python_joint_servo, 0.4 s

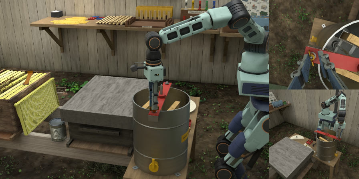R joints -70 56 -50 70 42 72 172, 471 423 405, -1 0 -100, 47 -88 0, 24. Torso joints 374. Base. Camera 231 1605 1000, 24 -88 -40, -97 -26 -2
arm.servo_j([-1.216, 0.980, -0.865, 1.223, 0.727, 1.256, 3.010])
arm.gripper.move(0.024)
torso.move(0.374)
base.move(0.000, 0.000, 0.000)

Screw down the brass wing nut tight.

arm.servo_j([-1.215, 0.978, -0.854, 1.224, 0.720, 1.250, 2.968])
arm.gripper.move(0.042)
